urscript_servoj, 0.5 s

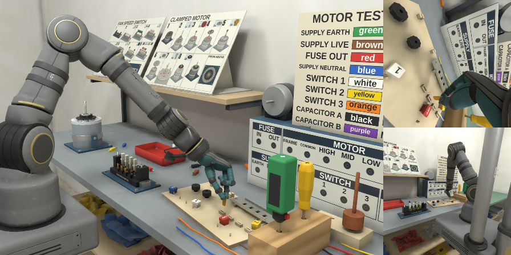R joints -31 28 -54 123 -58 1 46, 461 -202 69, -12 -48 -87, 98 -18 -4, 0, tips 12 34 105, 14 44 106, 5 37 58. Torso joints 502. Base. Camera -135 -810 442, 61 76 -23, 78 -63 0
servoj([-0.5441, 0.4874, -0.9379, 2.1488, -1.0089, 0.0184, 0.8077])
rq_move(255)
set_thumb([0.012, 0.034, 0.105])
set_index([0.014, 0.044, 0.106])
set_middle([0.005, 0.037, 0.058])
set_torso([0.502])
set_base([0.000, 0.000, 0.0000])

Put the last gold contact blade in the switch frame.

servoj([-1.5377, 0.3729, -1.5536, 2.3920, -1.1761, 0.2195, 1.2088])
set_thumb([0.013, 0.037, 0.103])
set_index([0.015, 0.040, 0.104])
set_middle([0.005, 0.037, 0.057])
